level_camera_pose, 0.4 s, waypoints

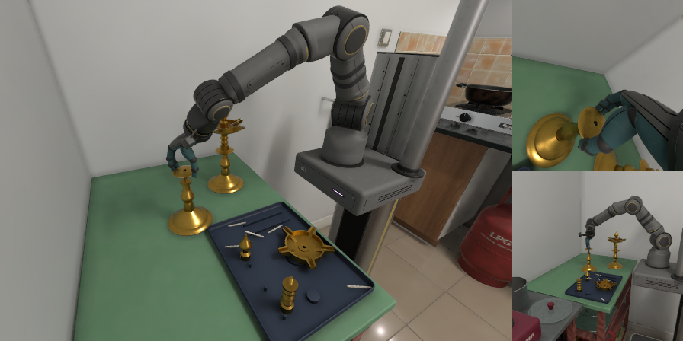R -174 294 527, 4 100 4, -87 2 49, 55, tips 12 9 104, 18 76 105, 4 77 105. Base. Camera 467, 2 48 88, 100 -4 0
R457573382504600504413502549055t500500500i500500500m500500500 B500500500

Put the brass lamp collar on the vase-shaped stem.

R457576382504600504413502549040t500512499i499493500m500496500
